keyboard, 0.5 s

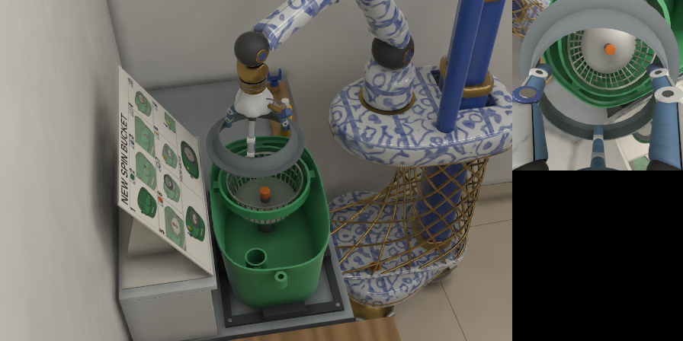R -47 1104 1175, -1 100 0, -92 -1 -40, 142, tips 0 -77 148, 70 42 147, -69 42 147. Base. Camera 1386, -3 72 69, 100 4 0

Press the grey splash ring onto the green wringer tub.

> d15 f41 s47 thumb 0 -1 -1 index 1 -1 -1 middle -1 0 0
